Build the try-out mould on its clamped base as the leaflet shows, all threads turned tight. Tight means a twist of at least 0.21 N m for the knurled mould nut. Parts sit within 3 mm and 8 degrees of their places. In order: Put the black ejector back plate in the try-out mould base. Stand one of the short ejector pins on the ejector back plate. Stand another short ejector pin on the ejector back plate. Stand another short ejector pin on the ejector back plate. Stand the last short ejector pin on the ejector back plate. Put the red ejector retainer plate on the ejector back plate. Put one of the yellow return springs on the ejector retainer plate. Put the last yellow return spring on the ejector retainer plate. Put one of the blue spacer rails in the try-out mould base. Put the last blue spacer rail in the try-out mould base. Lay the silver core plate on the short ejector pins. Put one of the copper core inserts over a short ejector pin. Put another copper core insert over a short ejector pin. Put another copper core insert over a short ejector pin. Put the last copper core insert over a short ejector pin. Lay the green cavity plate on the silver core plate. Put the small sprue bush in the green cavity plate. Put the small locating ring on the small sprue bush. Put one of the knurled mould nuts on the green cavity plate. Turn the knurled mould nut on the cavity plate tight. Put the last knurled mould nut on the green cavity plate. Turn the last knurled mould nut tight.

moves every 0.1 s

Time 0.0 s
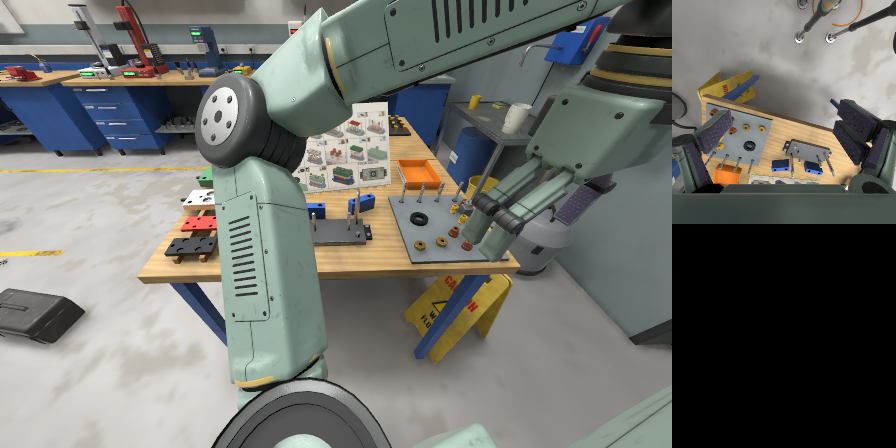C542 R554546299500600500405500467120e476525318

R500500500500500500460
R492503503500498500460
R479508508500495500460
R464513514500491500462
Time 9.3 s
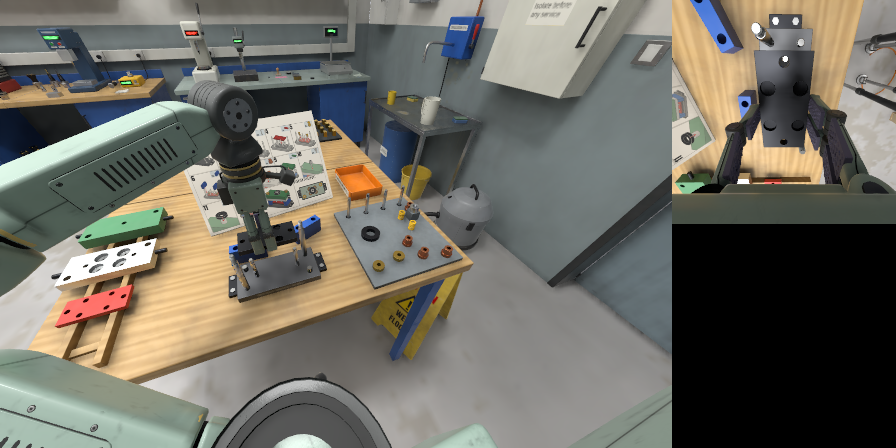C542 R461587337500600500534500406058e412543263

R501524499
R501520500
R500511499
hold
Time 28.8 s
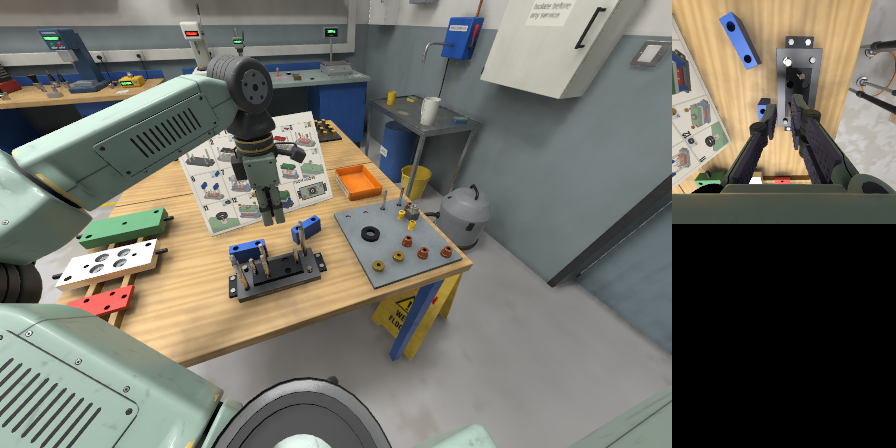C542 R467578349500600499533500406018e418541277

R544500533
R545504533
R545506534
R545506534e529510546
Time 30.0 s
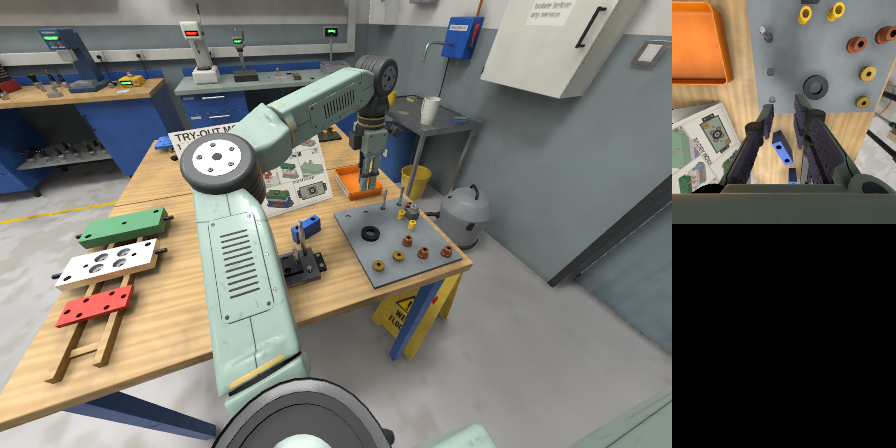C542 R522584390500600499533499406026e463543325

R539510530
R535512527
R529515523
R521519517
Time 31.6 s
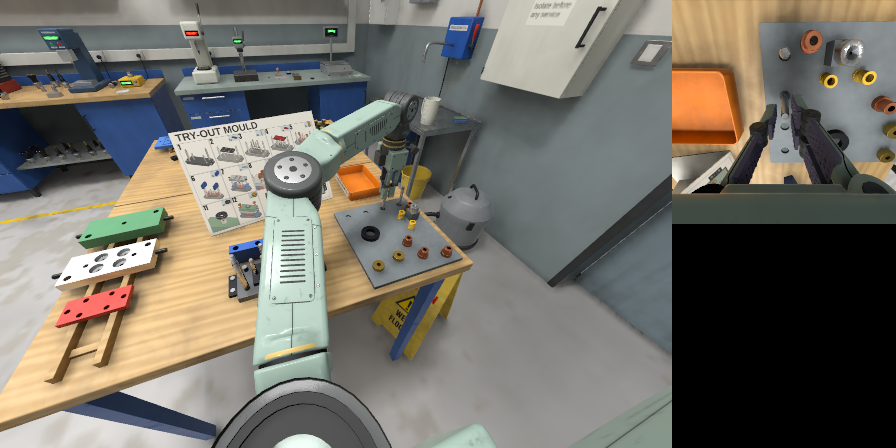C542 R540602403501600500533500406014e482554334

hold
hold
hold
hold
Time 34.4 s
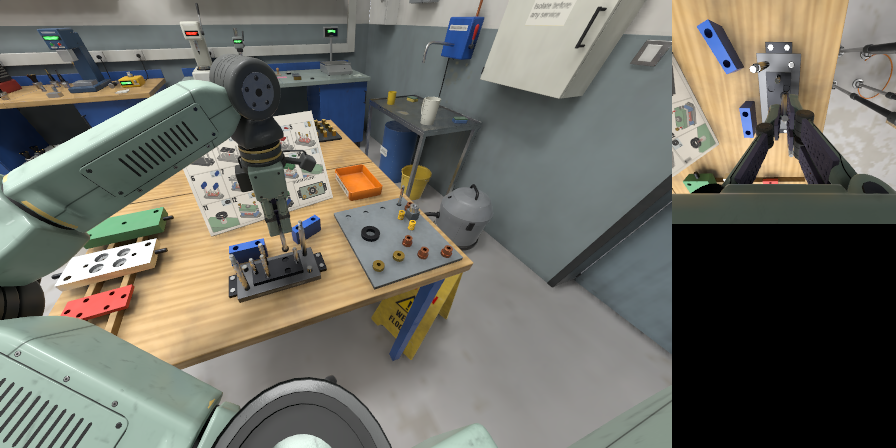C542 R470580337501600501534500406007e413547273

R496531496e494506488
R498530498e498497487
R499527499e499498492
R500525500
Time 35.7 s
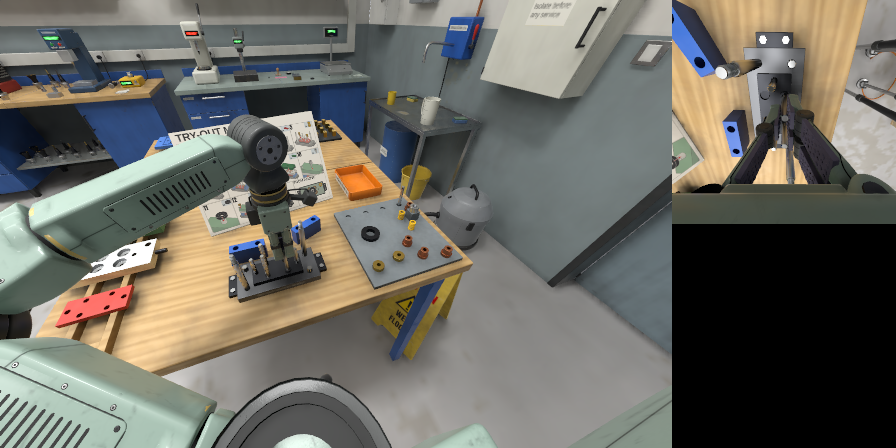C542 R470596336500600500534500406007e411551269

R500506500
hold
hold
R500501500499500500511
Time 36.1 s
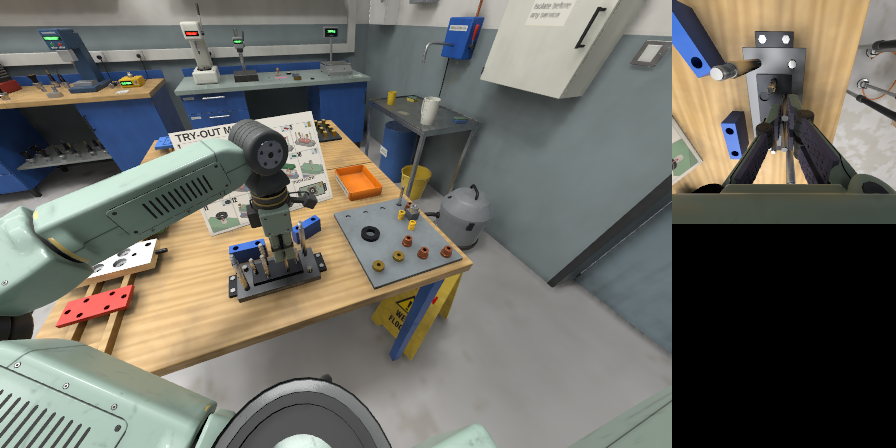C542 R470598336500600500534500406007e411551269

hold
hold
hold
R500498500
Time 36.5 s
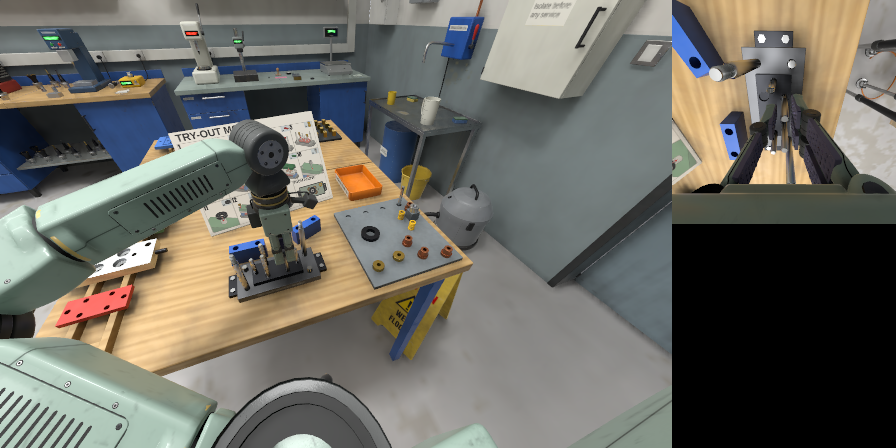C542 R470598336499600499534500406018e411551270

R500487500
R501474501
R505462504
R512458510500500500508
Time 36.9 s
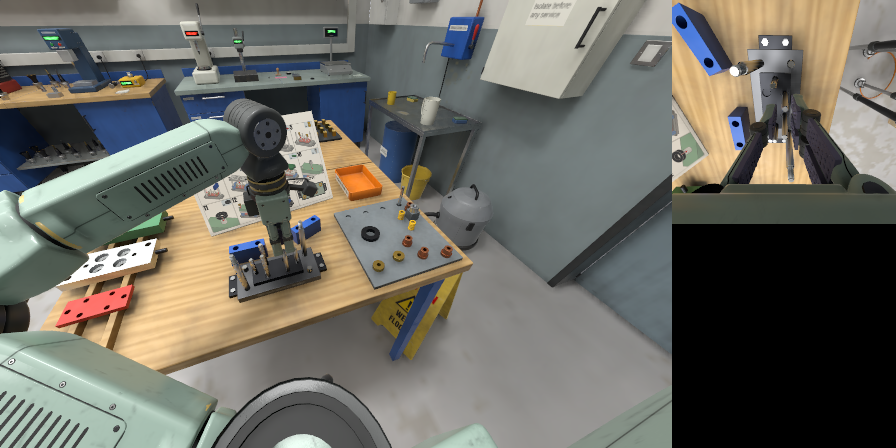C542 R471589337500600500534500406018e413547271

R523465520
R534475529
R542489535501500500500
R544499537
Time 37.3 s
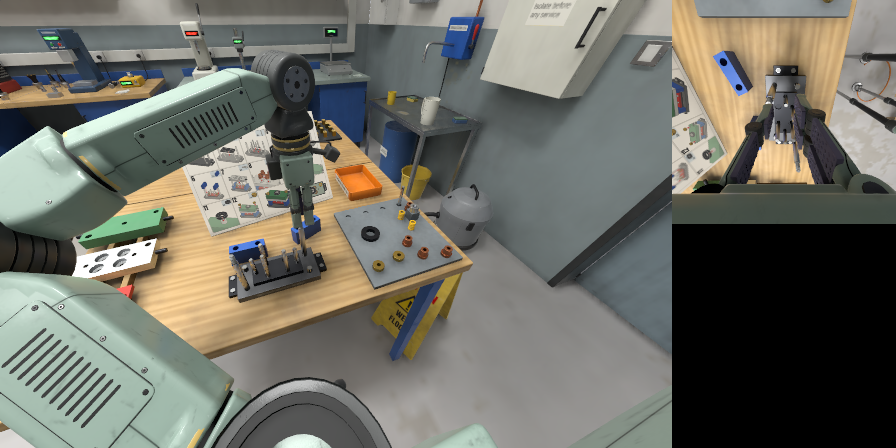C542 R483577347500600500534500406026e422538285

R544505537e529502549
R544507538e531511551
R545509539e535510549
R544509538
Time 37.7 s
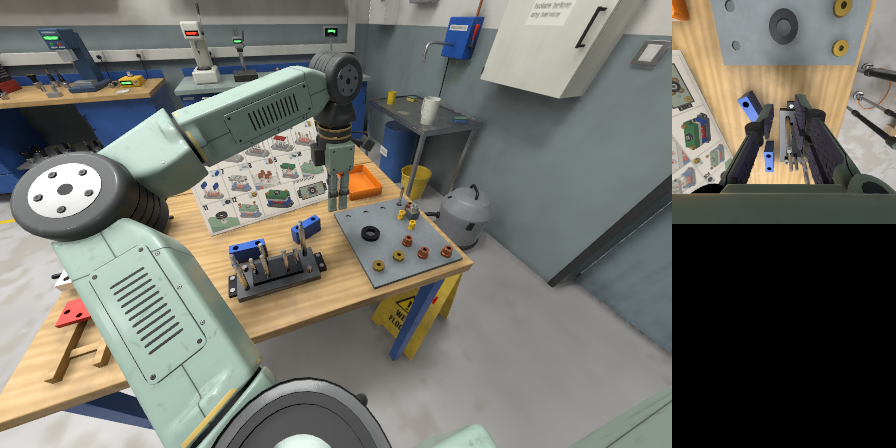C542 R501580363500600499534500406026e436540305

R544508538
R544508538
R544508539
R544508538
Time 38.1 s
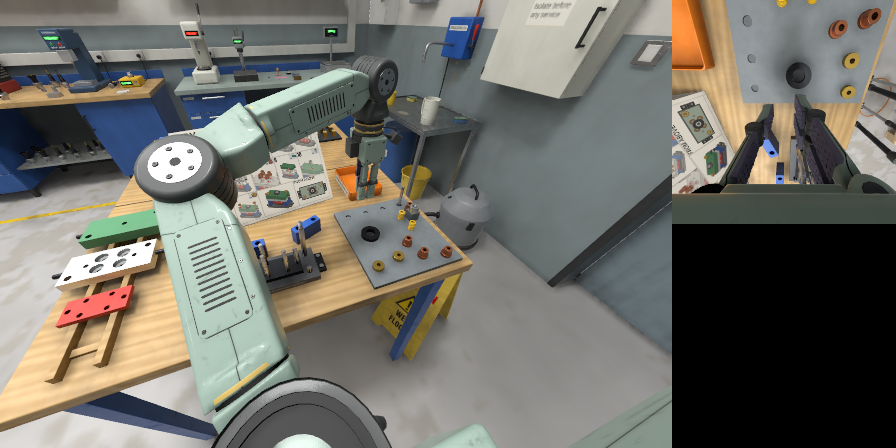C542 R519583378500600499534500406026e454541320

R545509539
R545509539
R543509538501499500500
R542509536
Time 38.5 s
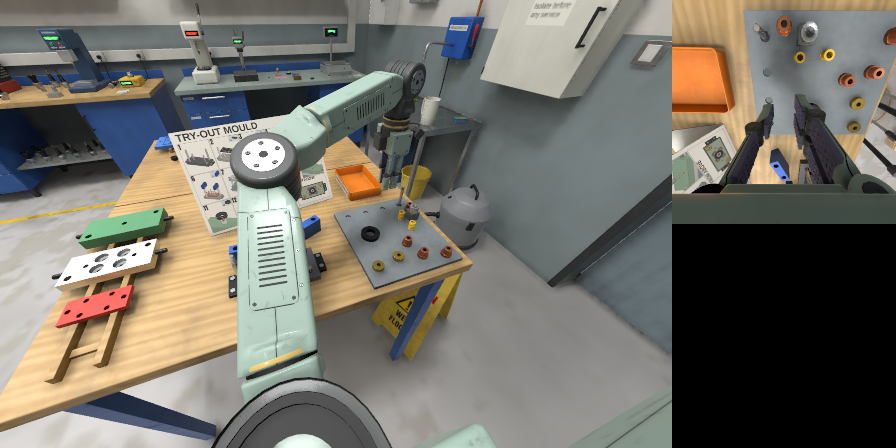C542 R538586394500600499534499406026e477545330

R540511534
R536512532
R528513526
R521514519
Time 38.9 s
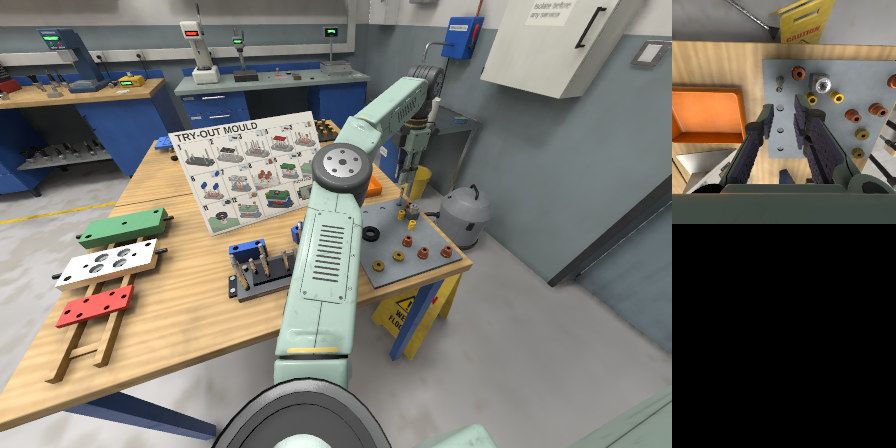C542 R553590406500600499534499406026e504551334

R511510512
R504505505
hold
hold
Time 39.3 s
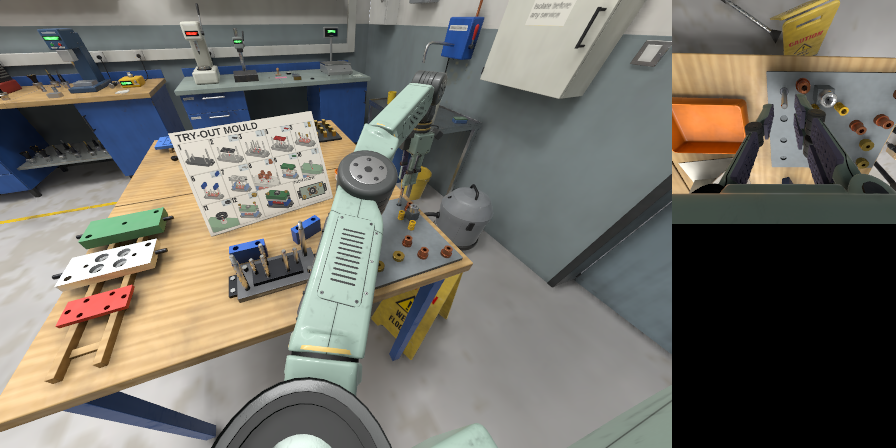C542 R556592409500600500535500406026e511553333

hold
hold
R499509500
R498518499
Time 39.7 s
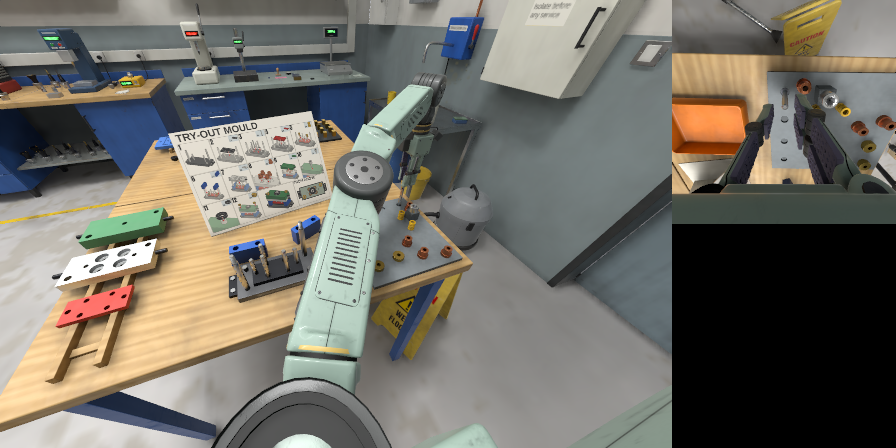C542 R555593409500600500534500406026e510553334

R498524499
R499521500500500499481
R500514500
R500506500
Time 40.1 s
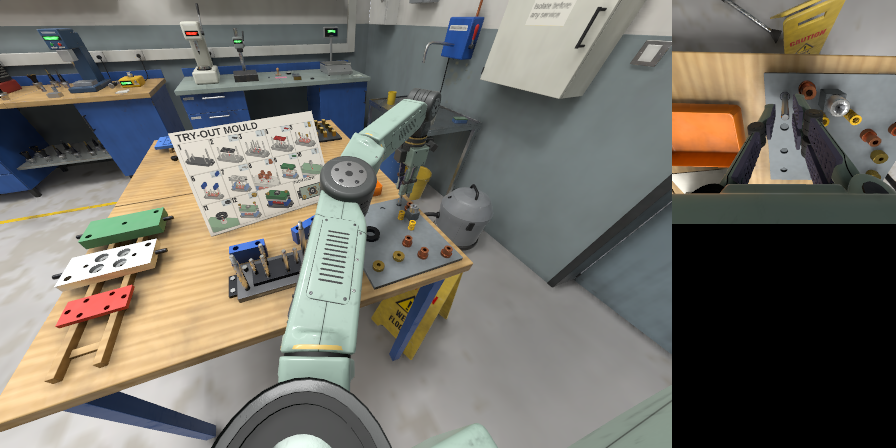C542 R555602409500600500534500406018e504556335

R500501500
hold
hold
hold
hold
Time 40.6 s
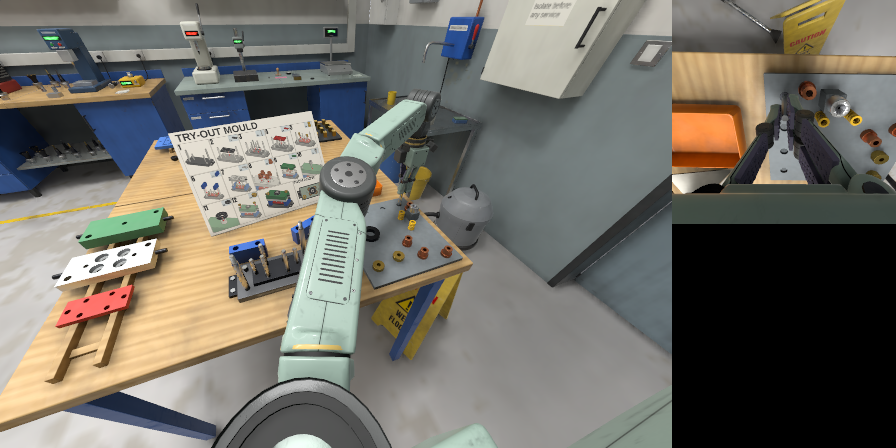C542 R555602409500600500534500406007e504557335

R499487500
R497472498
R492458494
R486452489
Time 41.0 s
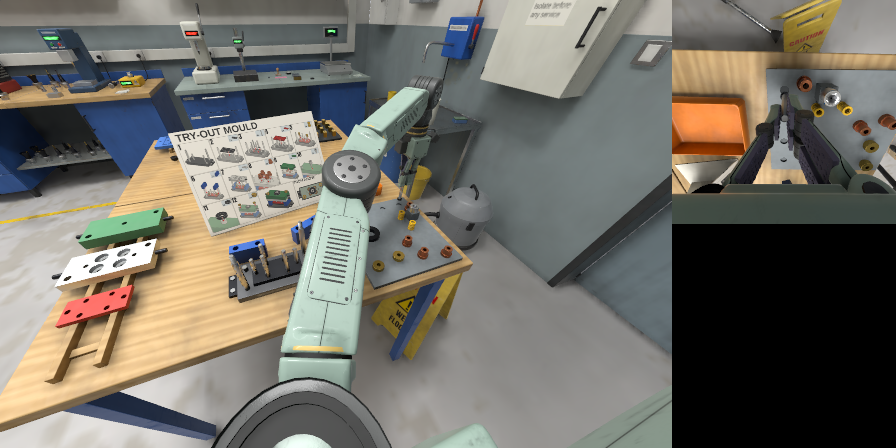C542 R553592408500600500534500406007e505552334

R479452484
R474453481
R469456478e464472488
R465460475
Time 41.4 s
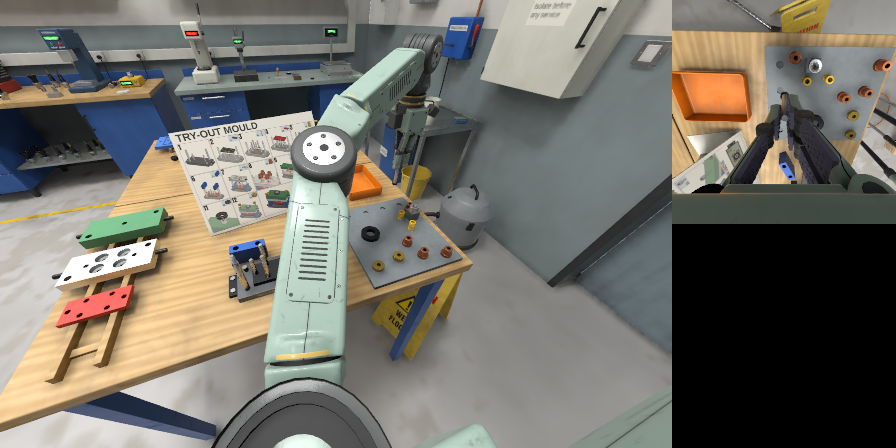C542 R543573400501600501534501406007e493541330

R461467471
R458474469
R455480468
R454485467
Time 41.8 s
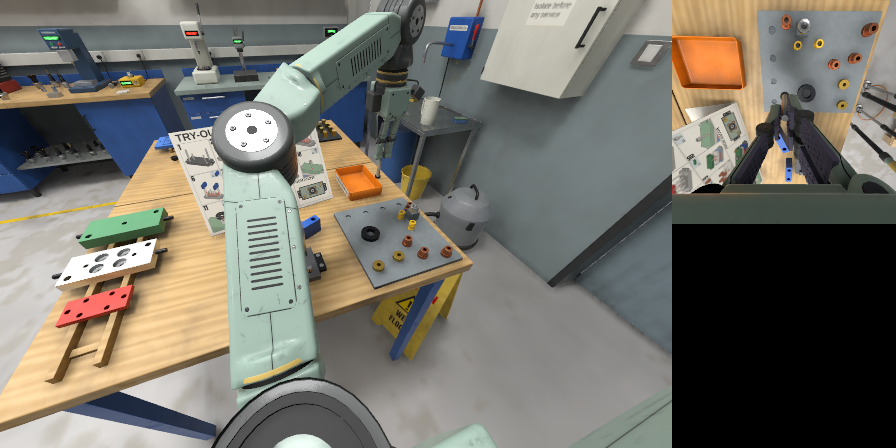C542 R526561388500600501534501406007e472532322

R453490466
R452493465
R452497465e451502472
R451499464e451511473
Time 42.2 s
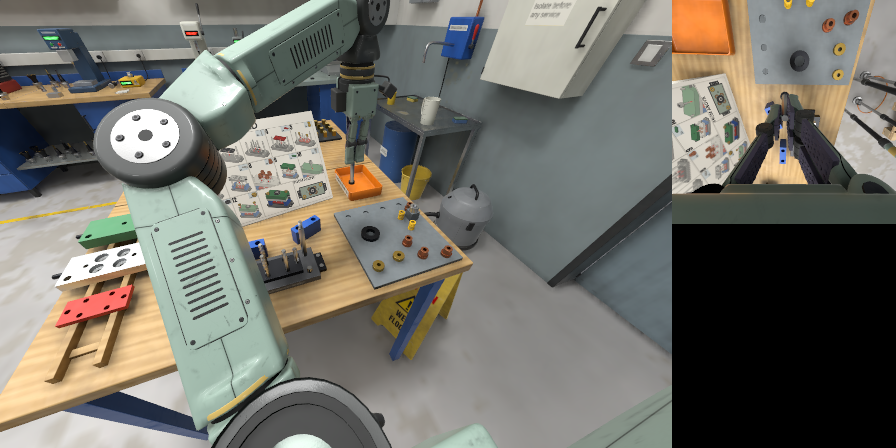C542 R507558374500600501534501406007e451530311

R451500465499501500500e454512472
R451500465
R453501466
R454505467e466506460
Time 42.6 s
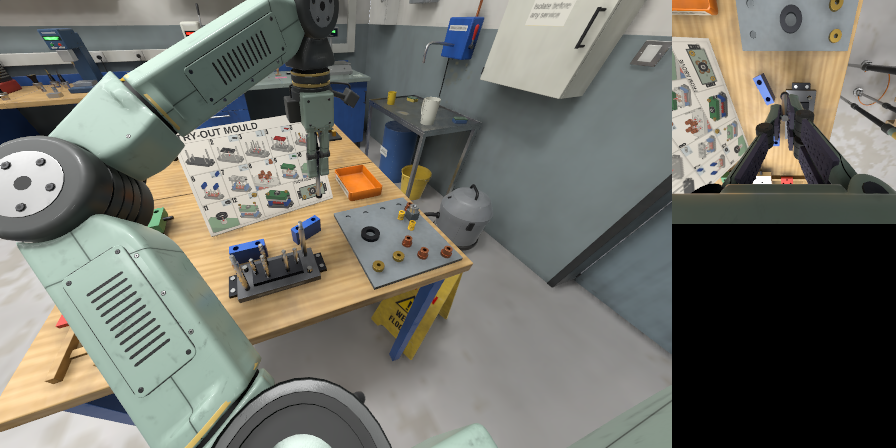C542 R487558359500600502534502406007e432534297

R457511470e470507461
R461519472e471513464
R471525478
R477531484
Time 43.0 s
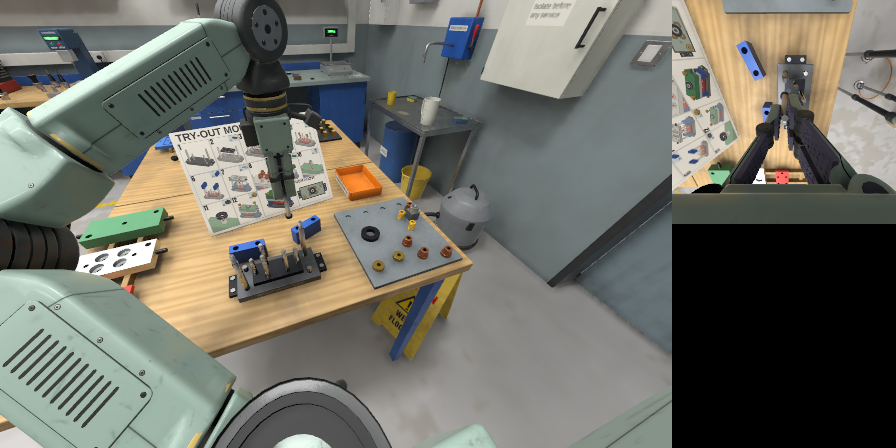C542 R472565348500600501534501406007e420539282

R485533490
R491533493
R495532496
R497530498
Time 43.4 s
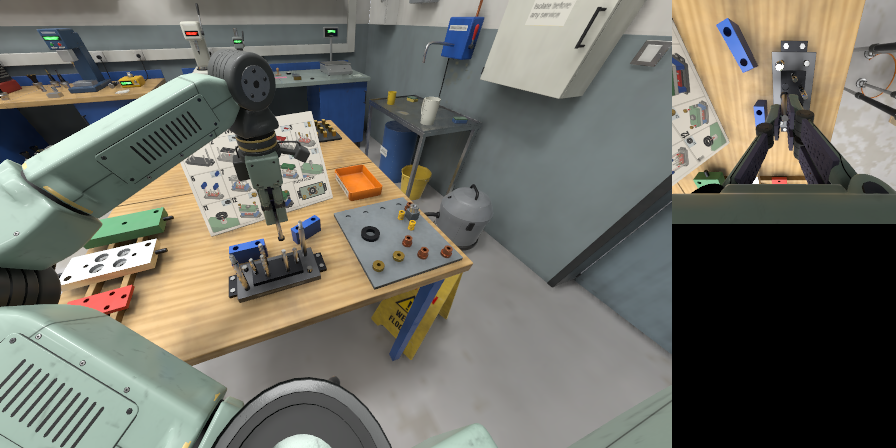C542 R467579345500600501534501406007e414547277

R499529499
R500529500
R500527500
R500523500
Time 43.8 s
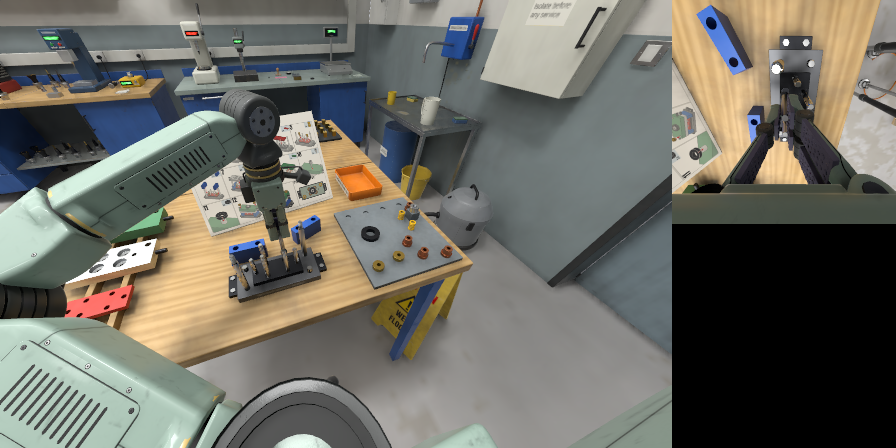C542 R467591345500600500534500406007e412553276

R500514500
R500505500
hold
hold
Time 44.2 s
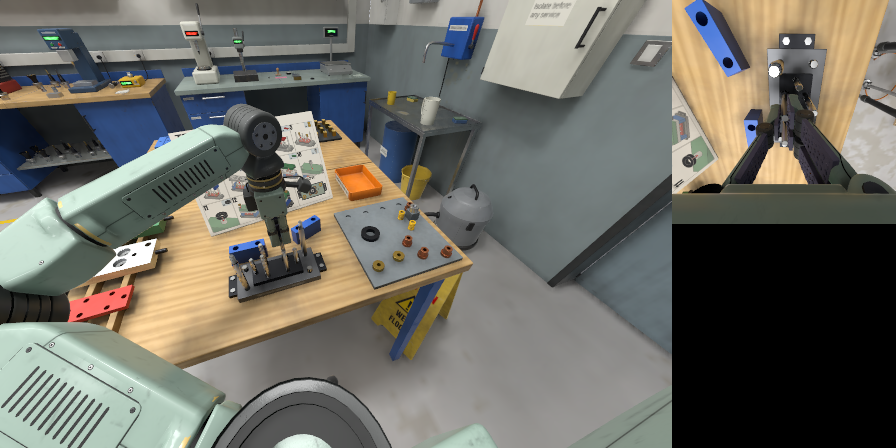C542 R467594345500600501534500406007e411555276

R500501499
R500503498499500500500
R500505499
R500506500
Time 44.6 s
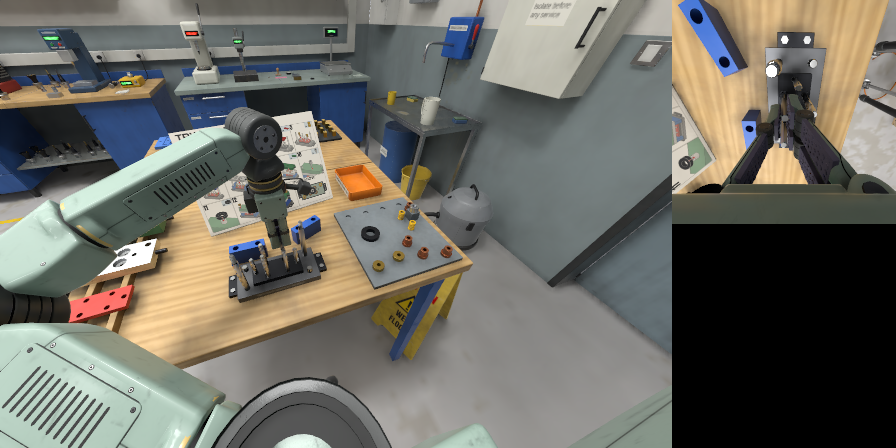C542 R467596344500600500534500406007e411555276

R500505500
R500505500
hold
hold
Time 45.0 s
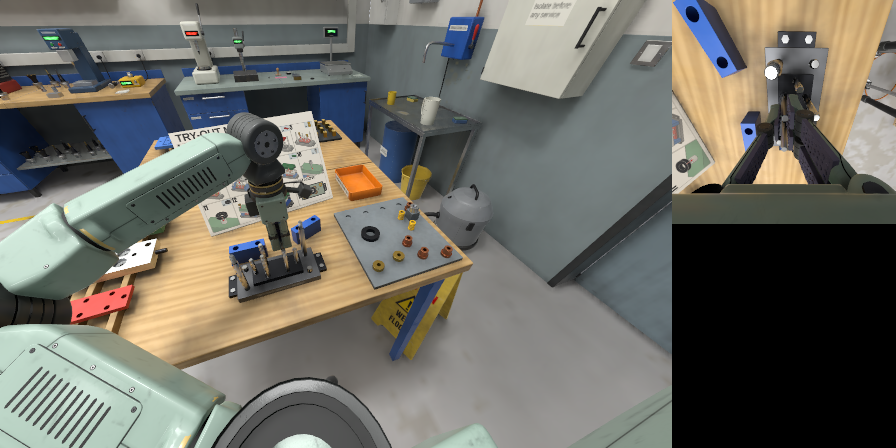C542 R467598344500600500534500406007e411556276

hold
R500500499500500500511
hold
hold
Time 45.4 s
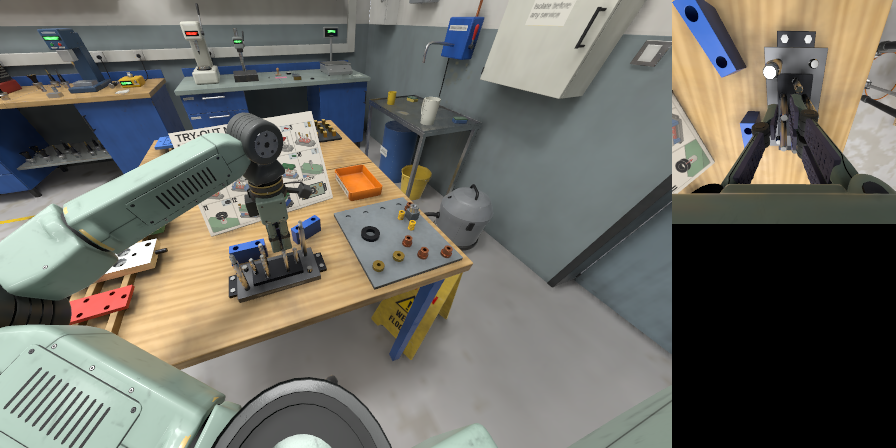C542 R467598344500600500534500406018e411556276

hold
R500493500
R500482500
R494470498
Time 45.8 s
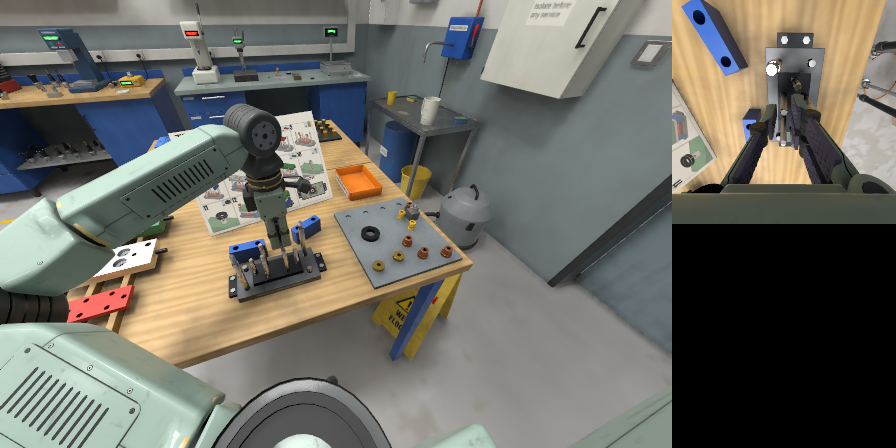C542 R467593344500600500534500406018e411555276

R483464495e504471481
R468467491500500500540e501474470
R457477487500500500540
R449488484500500500540
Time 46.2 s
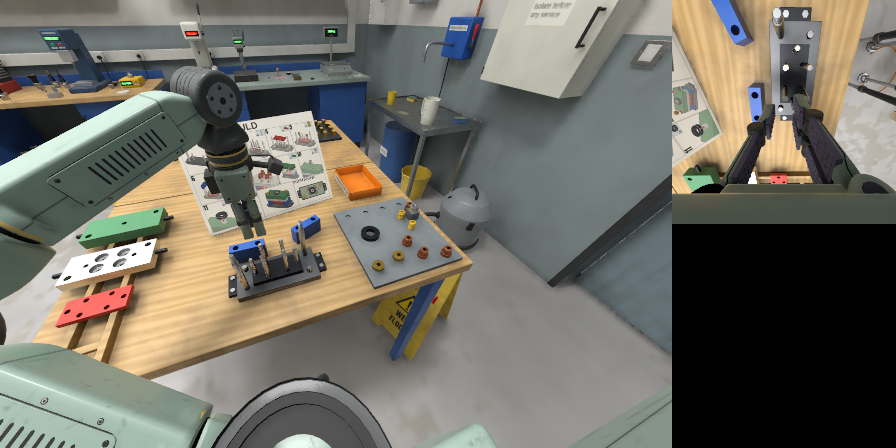C542 R453581340501600500534500406026e411547266

R446496483500499500540e495496460
R445499483500499501540e497495460
R444499482500499501538e497501466
R446501484e499502470
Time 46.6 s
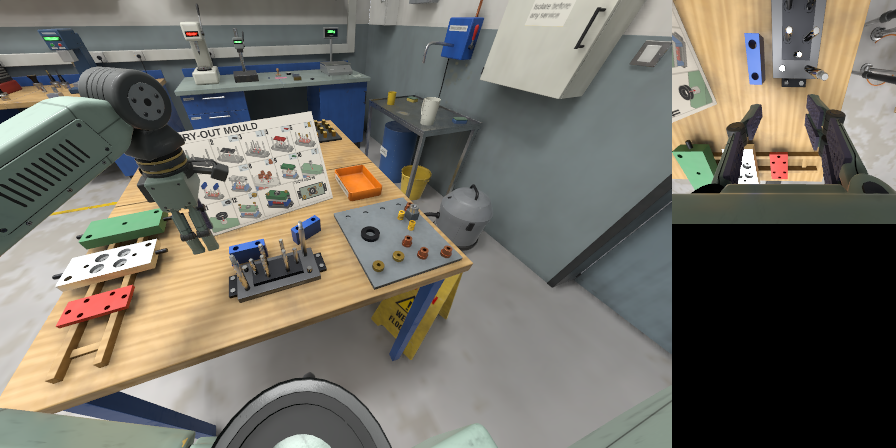C542 R430580333501600500535500406061e409548251

R445502483e503495471
R445502483e502498475
R444503483
R446506483
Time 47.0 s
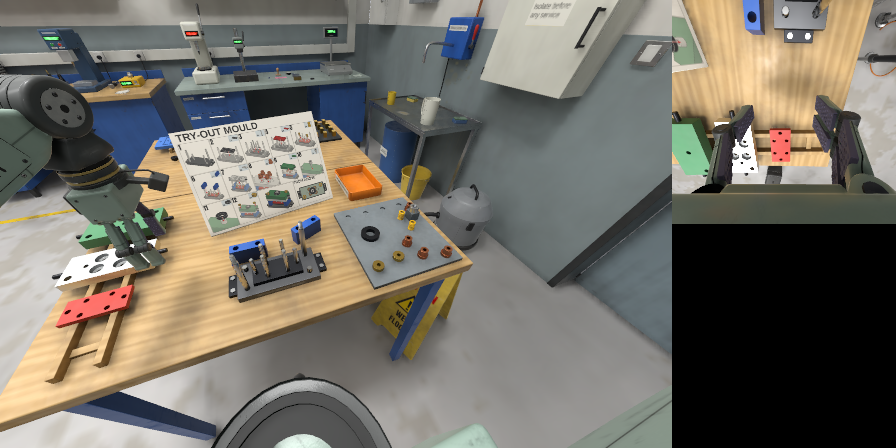C542 R407582326501600500535500406076e410548240

R445509483500499501500
R447512483e502498488
R449516484e503496489
R451521485
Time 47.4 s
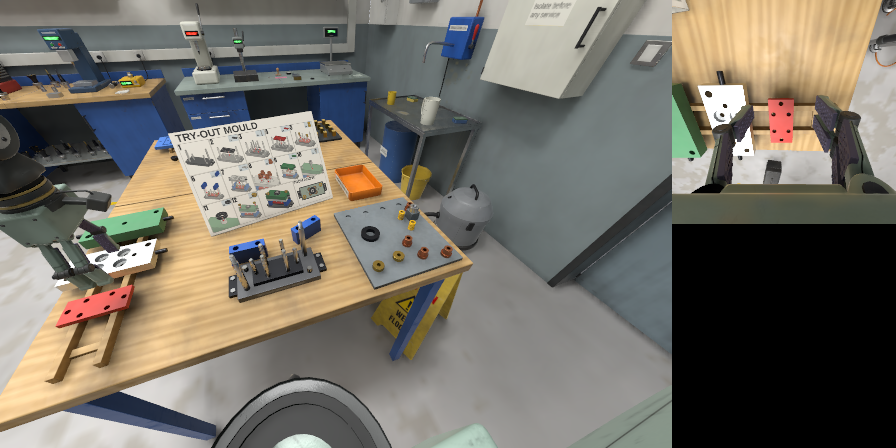C542 R385587319501600500535500406076e410549235

R455529487500499501500
R459534488
R465535490
R474532493
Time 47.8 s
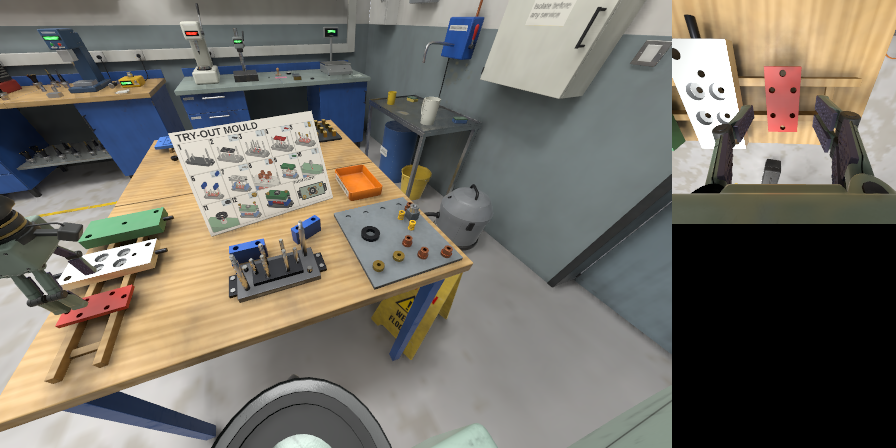C542 R369600314501600500536500407076e408556234

R483531496
R492522498
hold
R500502500
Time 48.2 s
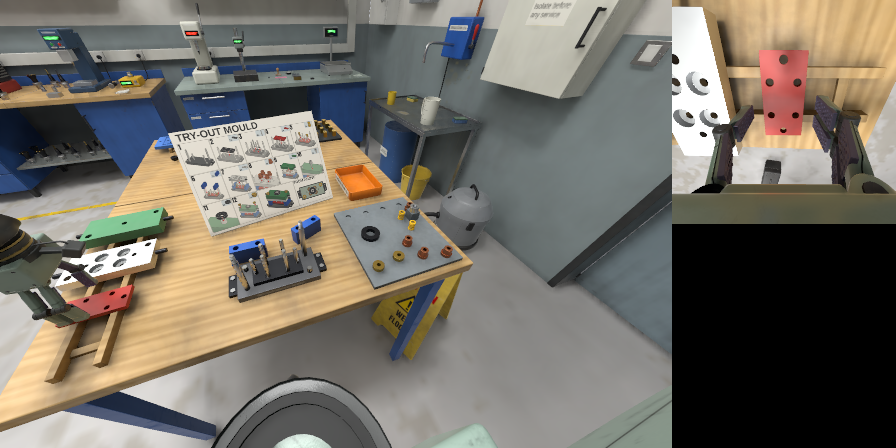C542 R366607313500600500536500407076e407561233

hold
hold
R500506501
R500511501
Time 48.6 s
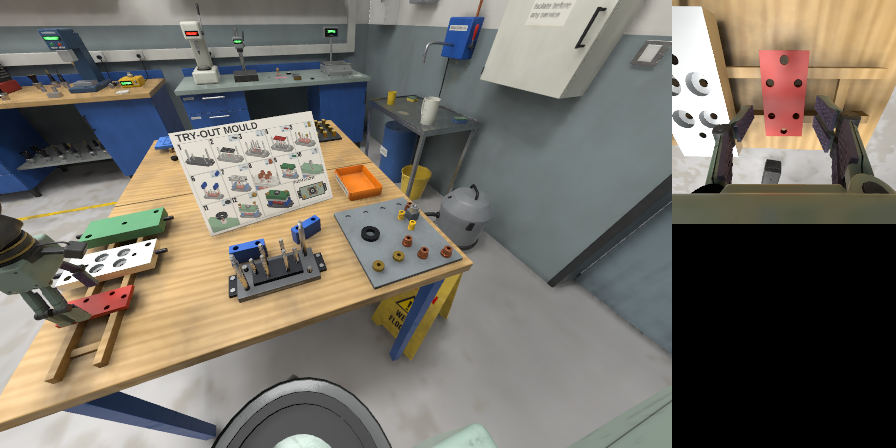C542 R366609313500600500536500407076e407561233

R500515501
R500514500500500500472
R500509500
R500504500
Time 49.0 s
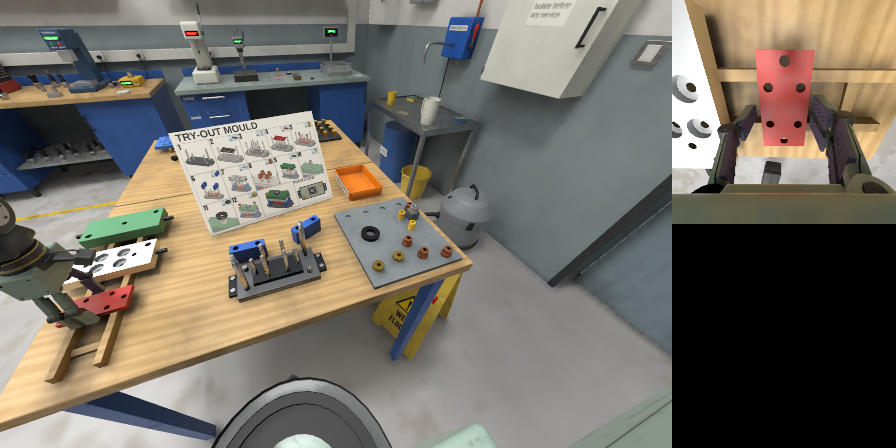C542 R366614313500600500536500407065e406564232

hold
hold
hold
hold
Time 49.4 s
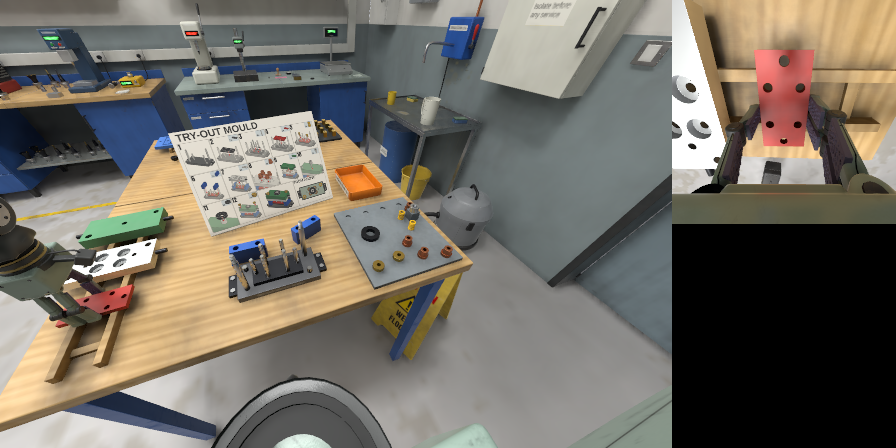C542 R366614313500600500536500407058e406564232

hold
hold
R504489501
R509477503
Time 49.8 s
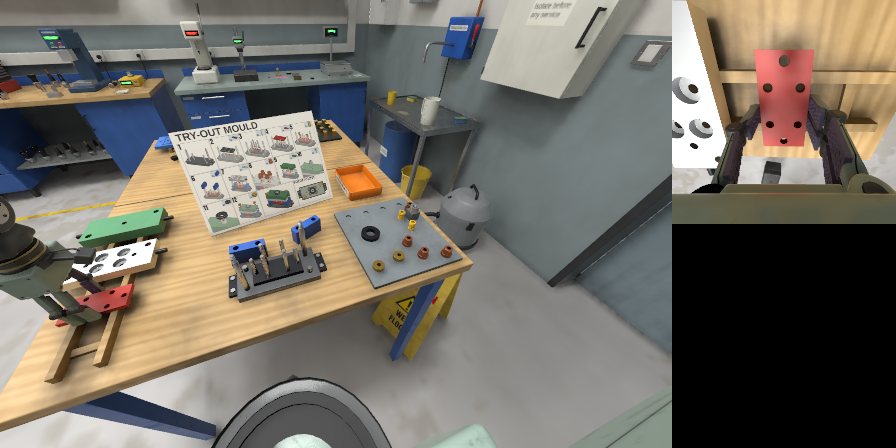C542 R367611313500600501536500407058e407563232

R521467506
R533464508
R542466510
R546471511
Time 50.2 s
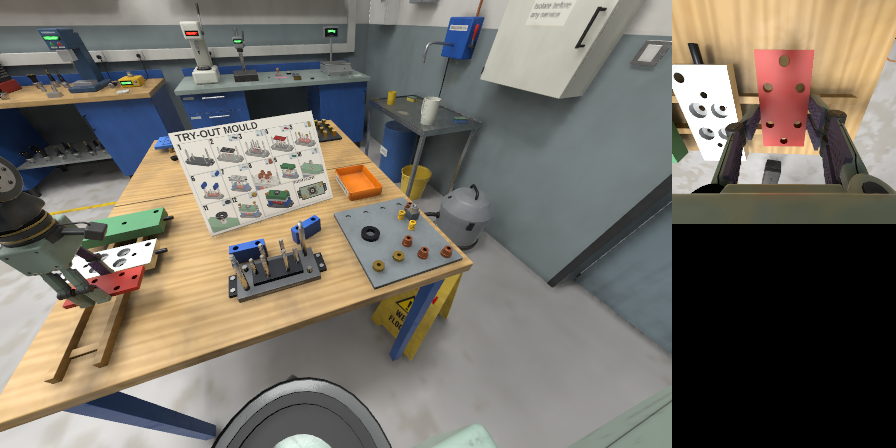C542 R381598317499600500536501407058e408556232

R549475512500501499500
R550477513
R550477513
R551477513
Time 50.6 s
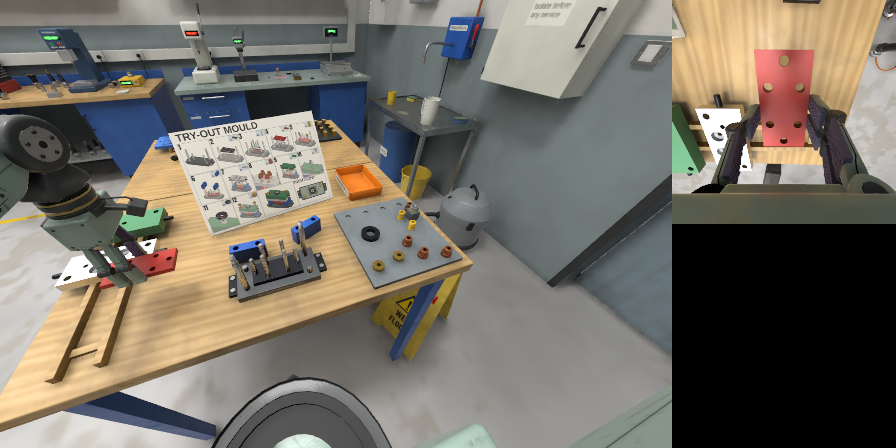C542 R401589322499600500535501406058e410550233

R551477513
R551478513500501499500
R551478513
R552479513
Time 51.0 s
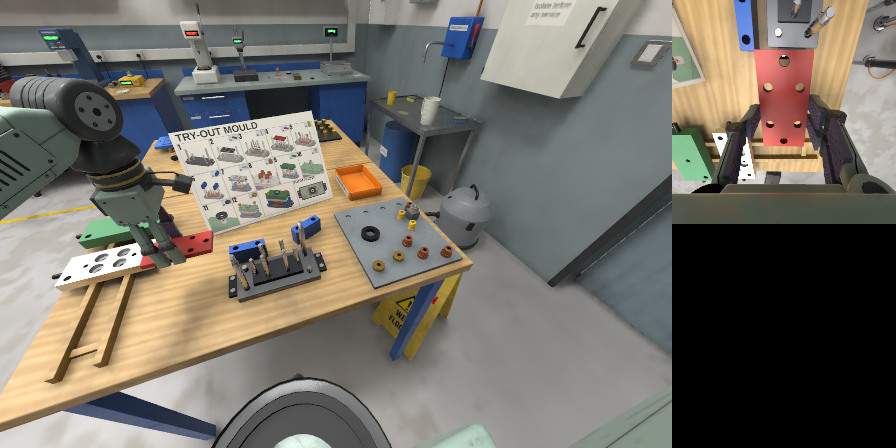C542 R422581327500600500535500406058e412543239

R553480514
R553483514500501499500e502493528
R553486514e501497530
R552491513
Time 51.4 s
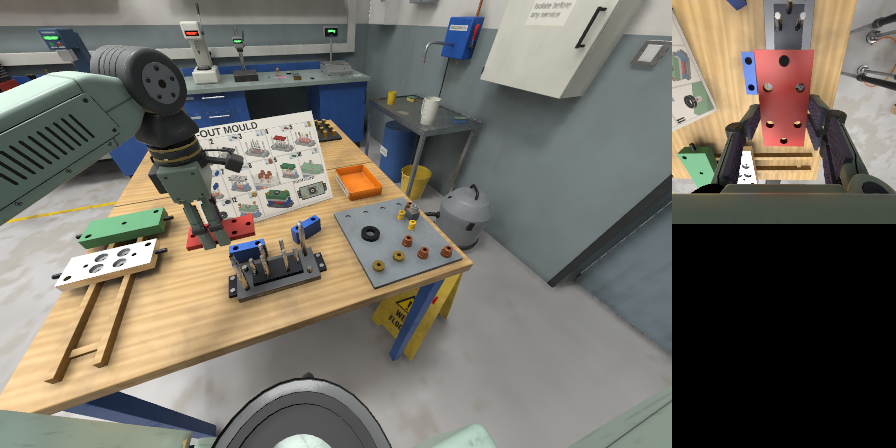C542 R444575333500600500534500406058e413539249

R549501512
R542512510500501500500e501502526
R530523508e494517524
R518528505e492520516
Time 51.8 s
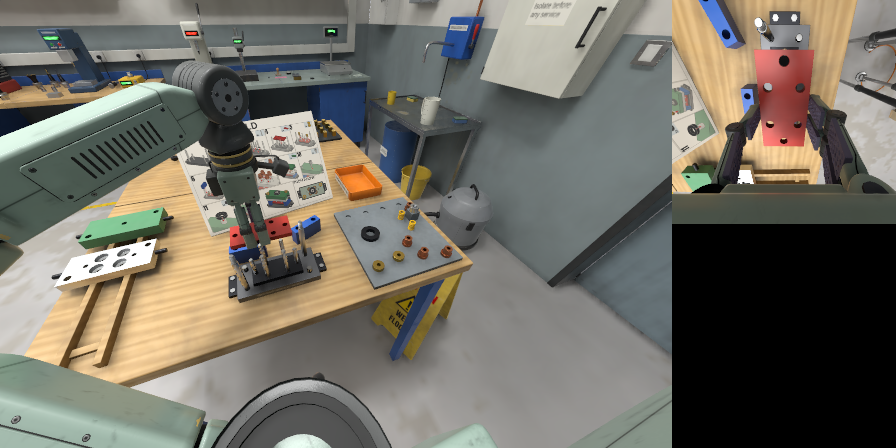C542 R459581337499600500533500406058e414539260

R509529502e493517507
R504525501e495511502
R501514500
hold
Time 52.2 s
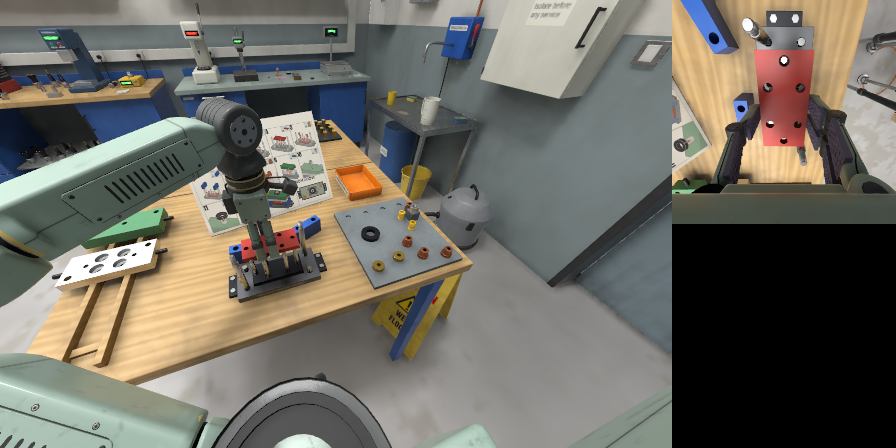C542 R461590337500600500533500406058e412544263

hold
hold
hold
R500501500
R500504500
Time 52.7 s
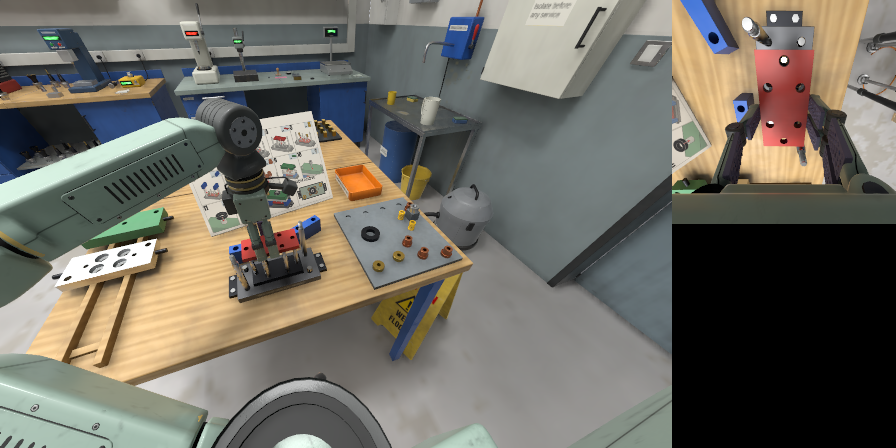C542 R461591337500600500533500406058e412544263

R500506500
R500506500501500500500
R500508500
R500512500
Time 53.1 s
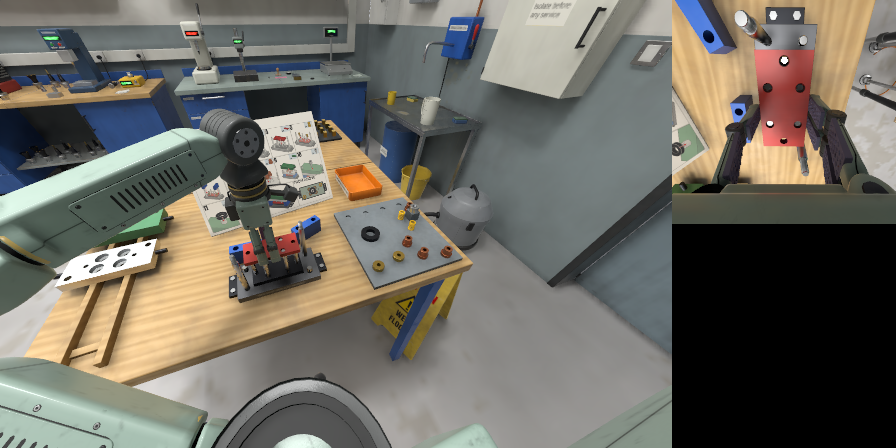C542 R461595337500600501533501406058e411546262

R500514500
R500516499
R500515500
R500515500
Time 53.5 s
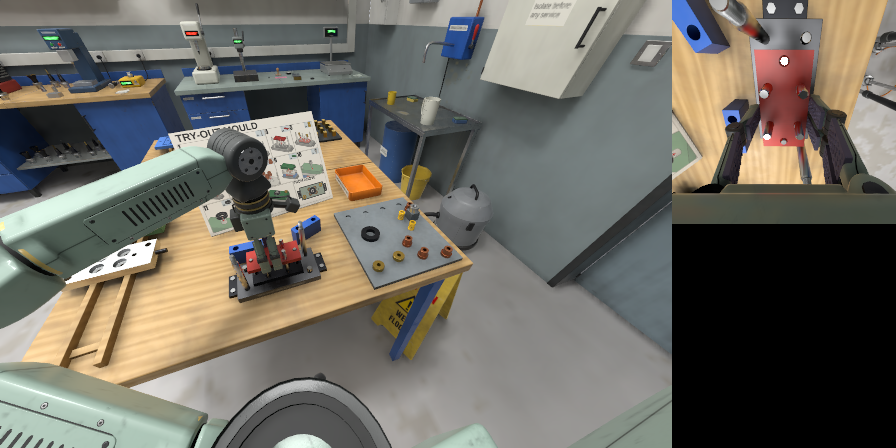C542 R461602337500600501533501406058e410549263

R500514500
R500515500
R500515500
R500514500
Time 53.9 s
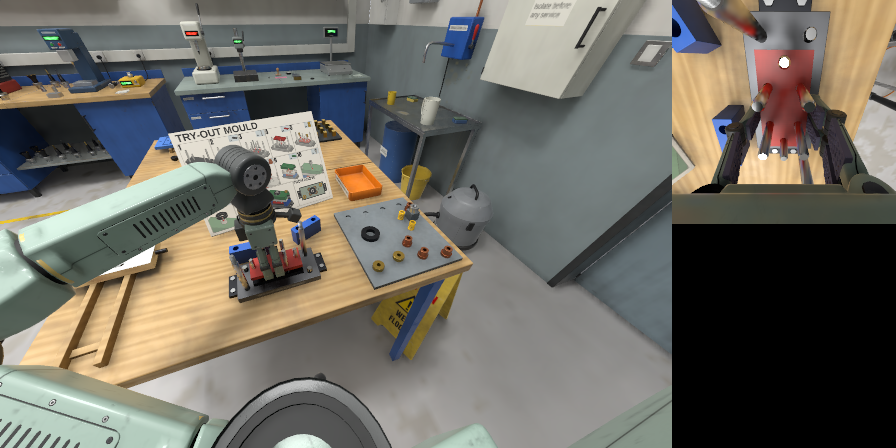C542 R461609337500600501533501406058e409552263

R500511500
R500506500
R500502500
hold
hold
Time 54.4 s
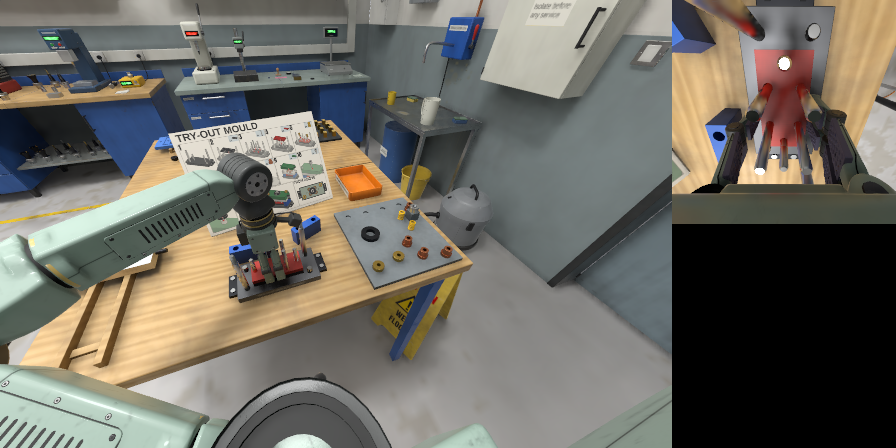C542 R461611337500600500533501406058e409554263

R500499500
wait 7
R500500500500500500510
R500500500500500500508
hold
hold
